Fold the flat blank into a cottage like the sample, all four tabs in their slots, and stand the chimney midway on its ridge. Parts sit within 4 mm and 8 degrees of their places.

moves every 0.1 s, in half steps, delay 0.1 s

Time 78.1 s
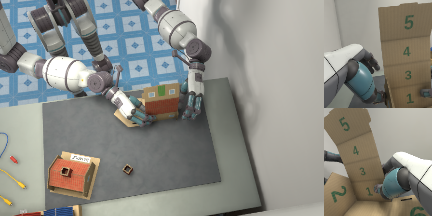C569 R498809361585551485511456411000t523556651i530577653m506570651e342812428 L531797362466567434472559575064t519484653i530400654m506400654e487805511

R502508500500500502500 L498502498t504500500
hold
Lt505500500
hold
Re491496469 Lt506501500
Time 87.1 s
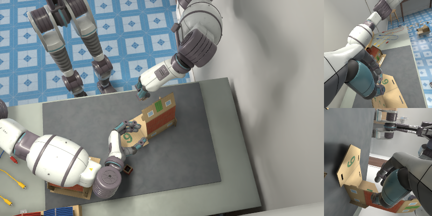C569 R488792335575545549444504582032t522532653i530584654m506584655e368738335 L498744363491599510583502556030t521468653i530417654m506417654e541750464

hold
hold
hold
R522510509t500499500m500498499
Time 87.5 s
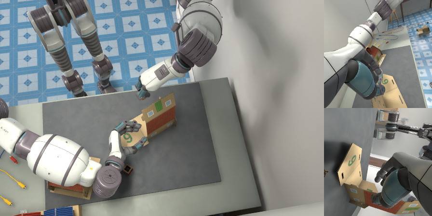C569 R488793335575545549444505582032t522532653i530584654m506584655e368738335 L498745364491599510583502556030t521468653i530417654m506417654e541750464

R545520521498502502500t500503500i500497500m500495499
R553522526t500504500i500496500m500494499
R541516518i500496500m500495500
R522508508498502500500t500503500i500496500m500496500
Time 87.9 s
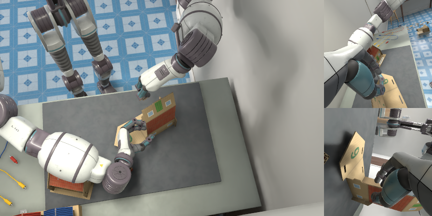C569 R497796339575546548444505583025t522535653i530581654m506579654e375740337 L499745364491599510583502556030t521468653i530417654m506417654e541750464

Rt500503500i500496500m500496500
R498500498t500503500i500496500m500496500
Rt500504500i500496500m500496500
Ri500496500m500496500
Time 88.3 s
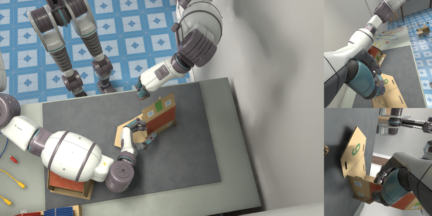C569 R498797340575546547445505583017t522538653i530577654m506574654e377740338 L498745363491599510583502556030t521468653i530417654m506417654e541750464

Rt500504500i500496500m500496500
Rt499504500i500496500m500496500
Ri500496500m500496500
Rt500504500i500495500m500495500
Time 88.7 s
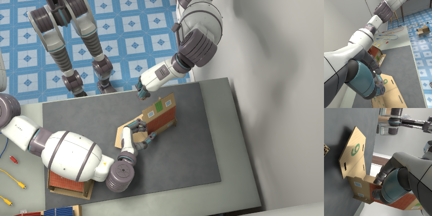C569 R498797340575546547445505583007t521543653i530572654m506569654e377740338 L498745364491599510583502556030t521468653i530417654m506417654e541750464

Rt500504500i500495500m500496500
R498502502493500495500t500504500i500495500m500497500e486492493
R497504505485500489500t501505499i500497499m500498499
R493504508476498485500t502518493i499490495m501494497
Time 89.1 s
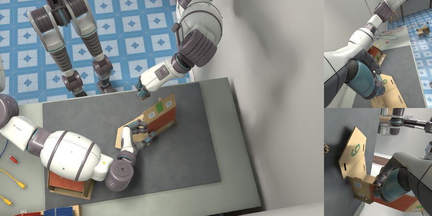C569 R498797340576546545445510583001t521545653i530567655m506566655e376740337 L498745364491599510583502556030t521468653i530417654m506417654e541750464

R492508510472498484500t504530487i499482491m501490495
R492508510472500482500t505533484i499480490m501490494
R492510510472500482500t505533485i500479490m501489494
R492510510472500482500
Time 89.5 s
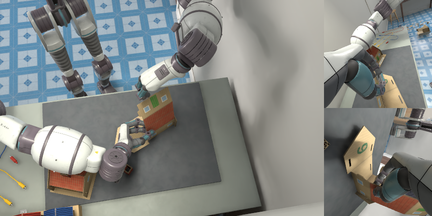C569 R497798341582544537447533578000t521548652i531565654m506564653e366738335 L498745364491599510583502556030t521468653i530417654m506417654e541750464

R493512508473500481500
R495510507478500484500m500491495
R495508505483500489500
R499506504491500496500
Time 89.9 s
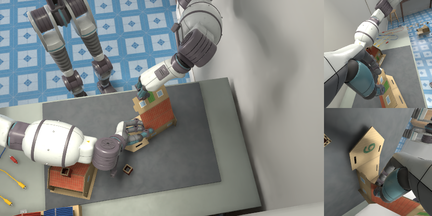C569 R496799342587539529453553571000t519547652i525565653m507563653e357738334 L498745364490599511583502556030t521468653i530417654m506417654e541750464

hold
R500504500
hold
L500502500
L500520498500500498500
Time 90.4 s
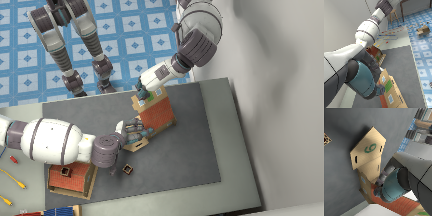C569 R496799343588539528453555569000t519547652i525565653m506563653e355738334 L498745364491599510583502556030t521468653i530417654m506417654e541750464

L497544497
L492566500502500498500
L487574507502498498500
L477572525499498496500
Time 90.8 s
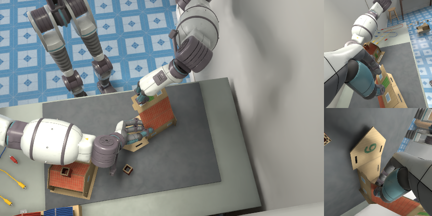C569 R496799343588539528453555569000t519547652i525565653m506563653e355738334 L497755364492599511583500556030t521468653i530417654m506417654e540753466

L468564542496500493500
L462558553494502491500
L462558553494500491500
R502502498500500500500 L467566546496500491500
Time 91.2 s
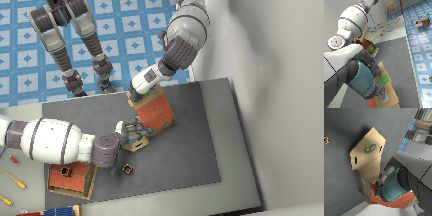C569 R496799343588539528453555569000t519548652i525565653m506565654e355738334 L490769372497600508583498556030t521468653i530417654m506417654e539760477

L473574536496502489500
R502500498500500500500 L479582527496502489500i500500501
L485584517496500489500
R500502500498500498500 L493586508496500489500
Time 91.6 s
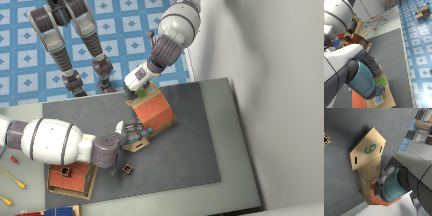C569 R496799343588539528453555569000t519548652i526565653m506566654e355738334 L486784379506600505582493556030t521467653i530416655m506417654e537766488

L499588496498500490500
L507586484500500492500i500500499m500499501
R500502500500500500500 L513580477503500495500
L514566479506500499500
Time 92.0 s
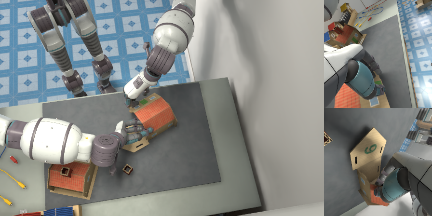C569 R496799343588538528454557568000t519548652i526565653m506566654e355738334 L486802377512599504582488556030t521467653i530417655m506417654e534771492

L509548486506500501500m500499501
L507524492
L502508498
hold
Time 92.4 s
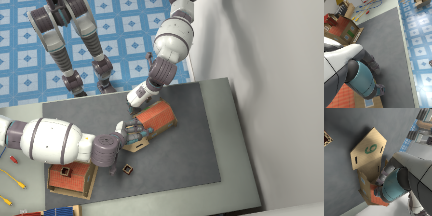C569 R496799343588538528454557568000t519548652i526565653m506565654e355738334 L488811375512599507582486556031t521467653i530417654m506416655e531773490

Lm499499500
hold
Lm499499499
Rt509533485i503479490m500488494
L500498500
Ri502480491m501489495
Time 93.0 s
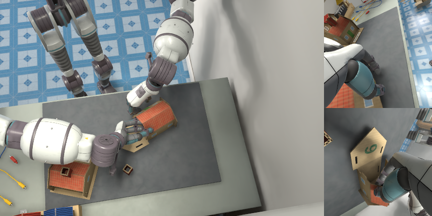C569 R496799343588538528454557568000t519548652i527565653m506565654e355738334 L488811375512599507582486556031t521467653i530417654m505416654e531773490

Ri499483492m502491496 Lm501499501
hold
R500504500m501490495
hold
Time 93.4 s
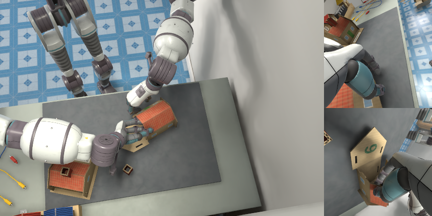C569 R496799343588538528454557568000t520548652i529565653m506565654e355738334 L488811375512599507582486556030t521467653i530417654m506416654e531773490

hold
R500504500498500498500 L502506498
R500504500495500497500 L505512493
R498504500 L505516493
R500504500498500498500 L505514493m499500500
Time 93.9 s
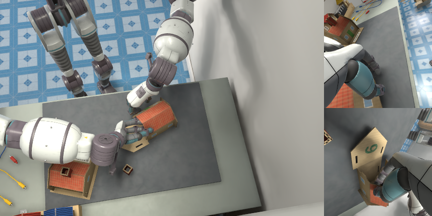C569 R496799343589537528454559567000t520548652i529565653m505565654e354738334 L488812375512599507582486556030t521467653i530417654m506417654e531773490

R500504500 L507514492
L507514492
L505510495m500500501
hold
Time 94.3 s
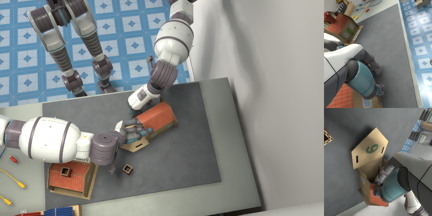C569 R496799343589537527455560566000t520548652i529565653m506565654e353738334 L489814373512599507582486556030t521467653i530417654m505417654e530774489

hold
hold
R498506502495500497500 Lm500499500
R497510505491500494500
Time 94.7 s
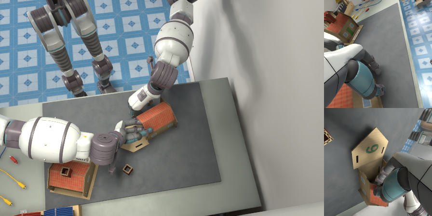C569 R496799343589537527455561566000t520548652i528565653m506565654e353738334 L489815373512599507582486556030t521467653i530417654m506417655e530774489

R495514507486500493500
R494518509481500490500
R494522509479500488500
R492526512479500488500 Lm500500499
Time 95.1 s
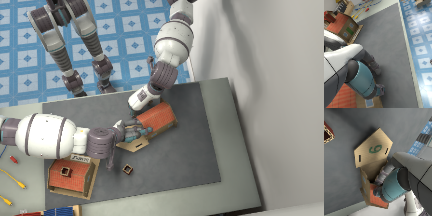C569 R496800344592532523460571558000t520547653i528564653m506564654e349738334 L489815373512599507582486556031t521467653i530417654m506416655e530774489

R492528512481500490500t505534485i500481491m501490495
R490530512481500490500 L503500495
R492530512484500493500 L505498493m499500500
R494528509489498494500
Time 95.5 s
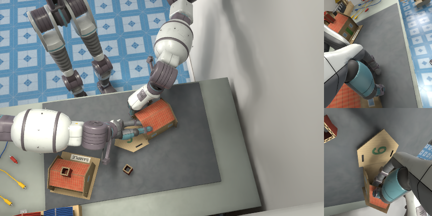C569 R495801345595526518468582547000t520542654i533560652m506560652e344739335 L489815373512599507582486555030t521467653i530417654m507417654e530774489

Ri496486493 L506498491
R496524509 Lm498499501
Rt506540483 Lm498498501
hold
Ri498487493m501497498
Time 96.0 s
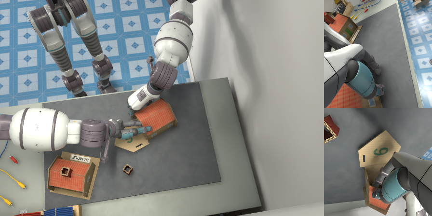C569 R494802345596524517471585544000t520540654i531558652m506557651e342740335 L489815373512599507583486555030t521467653i530417654m506418654e530774489

L510498490m498497501
L512498487
L511498485
Rt506541483 L511498483
R498522509499498504500 L511498483
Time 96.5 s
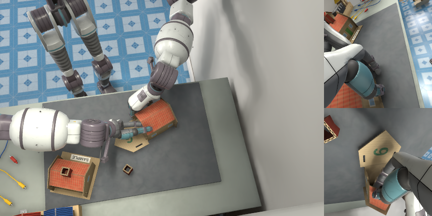C569 R494802345596524517471585544000t520540654i529558651m507557650e342740335 L489815372512599506583486554030t521467653i530417654m506417655e530774488

L511498485m497498500
R496522511 L511498485
L509498486
L509498486
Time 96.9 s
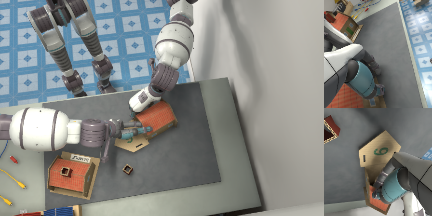C569 R494802344596524517471585544000t520540654i529558651m507556650e342740335 L490815371513599506583486554030t521467653i530417654m506417655e530774487

hold
hold
R498516509t504532489i500490495e502496500 L507498492t500502500i500498500m498496500
R501508504500500502500t501511497i500497498m500499499e503494497 L502498498t500505500i500495500m497492500
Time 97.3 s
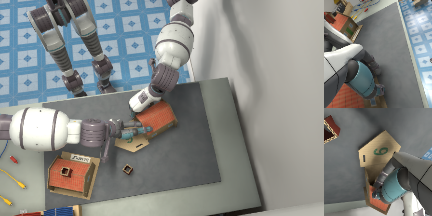C569 R495802344595525517471585544000t520540654i528558651m507556650e342740335 L490815371513599506583486553030t521467653i530417654m506417654e530774487

R502502502t500499500i501500500m500501500 L498498500t500509500i500492500m497487500
R502494500500500500500i501500500 L495498505t500511500i500490501m497484500
R503490497t500500499i500501500m500501500 L494498509t500511500i500489500m498482499
R503490495t500500499i499501500m500501500 L492498512t500511500i500489500m500485499
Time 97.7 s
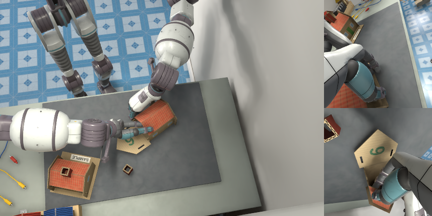C569 R495801344596525516471585544001t520537654i529560652m507557650e342739334 L490815371512599506582486555053t521477653i530407655m503402654e531774488

R500496498t500498500i499503500m500503500 L494490511499498504500m503496500
R498500498t500496500i500511501m500512502 L499476506497500507500m503503501
R496502499502500502500t501495500i501516502m500518503 L501470504497502507500
R491502498t501494499i501517502m499518503 L501468504497502507500
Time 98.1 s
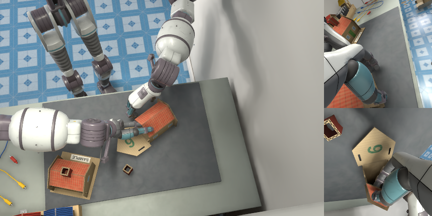C569 R495799344595525516470585544010t520535654i528566652m507565651e342738334 L489811373510599505582489556069t521486653i530398654m505395654e531773490

R481498496507500503500t501493499i501516502m499517502 L501468504497500507500
R466494493509500506500t500492499i501514501m499514501 L501468504497500507500
R452488488514502509500t500491500i501513501m500513501 L499468504497500507500
R446482487517504515500t500490500i500512500m500512500 L501470504497500505500
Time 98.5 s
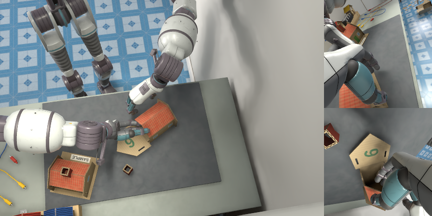C569 R490798342595527517468581548039t521527653i529587654m506586654e339737334 L489803374505600502583494556069t521486653i530398654m505397655e533772491

R456474495529514531500t500489500i500511500m500512500 L501470504497502507500
R468466503541528547500i500508500 L501468504497502507500
R477460507547534555500t500497500e530450479 L503468505497500507500
R479460507549534557500e537452482 L503470505497500507500
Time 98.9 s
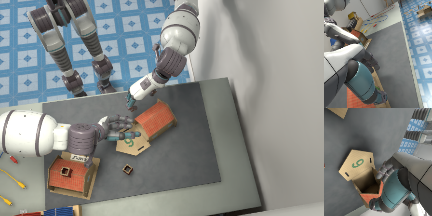C569 R480792341588546512460558571064t521515653i530599655m506599654e336730332 L489796375501600500584499555069t521486653i530398654m505397655e534770492

R481462506549536557500 L503470503497502507500
R480462504551538557500 L504468501495502507500
R480470504552540552500 L508472500497500507500
R484474501551546546500 L516474497497500507500
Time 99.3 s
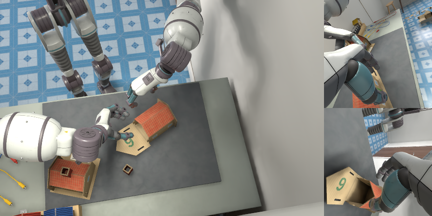C569 R475785342567573513468512594064t521516653i530600655m506600654e342722329 L490789375496600497584505554069t521486653i530398654m505397655e535769493

R488480501548552541500 L523474491497500507500
R492484500546556535500 L525480491497500505500
R492490502547560531500 L526486488497500505500
R494492501545564527500 L528488488497500505500
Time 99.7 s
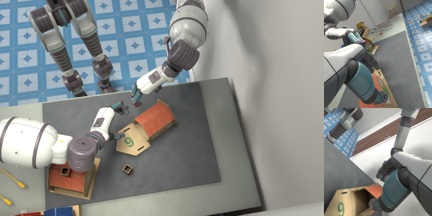C569 R472781343550585519508474596064t521516653i530600655m506600654e341721329 L494784374492600495584510554069t521486653i530398654m505397655e537767493

R494494499544566525500e442498508 L532490485497500505500
R493494497542566524500 L530492487497500505500
R491498496541568520500 L532492487497500505500
R491502496538572516500 L530492487497500505500
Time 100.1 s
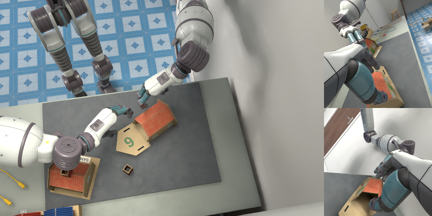C569 R470779342543587524556454568064t521516653i530600655m506600654e330720331 L501782371488599492583514554069t521486653i530398654m505397655e537766492

R489506494534574513500 L529494484497500503500
R490502492531574510500 L527498482498500502500
R490504492526566507500 L521502483498500502500
R492504493520554506500 L515508483
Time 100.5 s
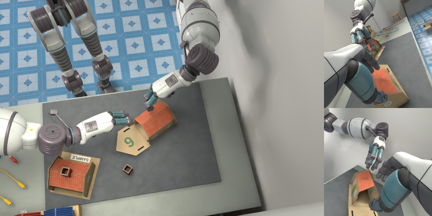C569 R468780341547586522585450517064t521516653i530600655m506600654e316716333 L507781367485598491583518553069t521486653i530398654m505397655e538765490

R495504495516548507500 L511510483
R494508493515554503500 L511508485
R490516490514564499500e510440492 L510508488498500500500
R483534485509570496500e507490496 L507506492
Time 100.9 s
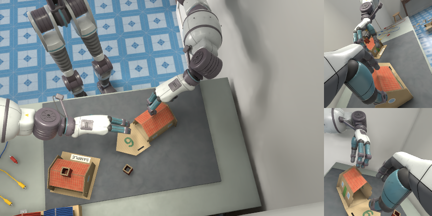C569 R467781339552584514585452477064t521516653i530600655m506600654e314702332 L509782364485598490583518553069t521486653i530398654m505397655e537765487

R475550481498570492500e504544501
R473560479487568486500e513582503 L500500498
R475564479480568484500e531604503 L500500498
R479564478478566482500e550614506
